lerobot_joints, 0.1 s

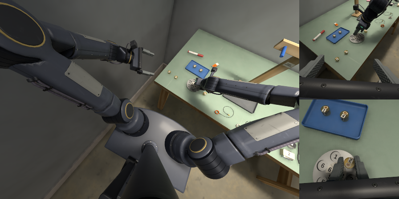R joints 20 48 32 115 64 -37 91, 529 -140 30, 55 7 -83, 13 -99 0, 24. L joints 22 -1 -4 130 57 52 40, 378 188 221, 47 -72 -51, -88 -43 -20, 110. Torso joints 538. Camera 22 25 676, 32 16 -93, 44 -90 0
{"right_j1.pos": 20.0, "right_j2.pos": 47.6, "right_j3.pos": 32.3, "right_j4.pos": 115.2, "right_j5.pos": 64.4, "right_j6.pos": -37.2, "right_j7.pos": 91.0, "right_grip.pos": 21, "left_j1.pos": 22.3, "left_j2.pos": -0.6, "left_j3.pos": -4.2, "left_j4.pos": 130.0, "left_j5.pos": 56.6, "left_j6.pos": 52.5, "left_j7.pos": 40.0, "left_grip.pos": 100, "t1.pos": 538.4}

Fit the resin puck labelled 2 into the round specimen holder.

{"right_j1.pos": 19.7, "right_j2.pos": 47.7, "right_j3.pos": 32.0, "right_j4.pos": 114.9, "right_j5.pos": 65.5, "right_j6.pos": -37.1, "right_j7.pos": 90.1, "right_grip.pos": 38, "left_j1.pos": 22.3, "left_j2.pos": -0.6, "left_j3.pos": -4.2, "left_j4.pos": 130.0, "left_j5.pos": 56.5, "left_j6.pos": 52.5, "left_j7.pos": 40.1, "left_grip.pos": 100, "t1.pos": 538.2}
